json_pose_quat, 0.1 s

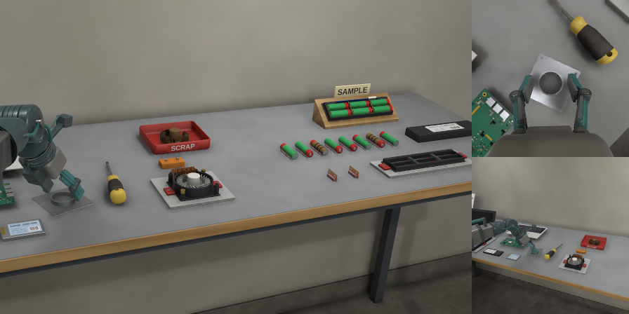R 410 550 828, 39 39 -83, 71 -70 0, 62. Camera 193 -714 1501, 39 82 -42, 91 -40 7
{"arm": {"position": [0.410, 0.550, 0.828], "rotation": [0.109, -0.884, -0.369, -0.266], "gripper": 0.062}}

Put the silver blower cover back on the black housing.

{"arm": {"position": [0.410, 0.550, 0.820]}}
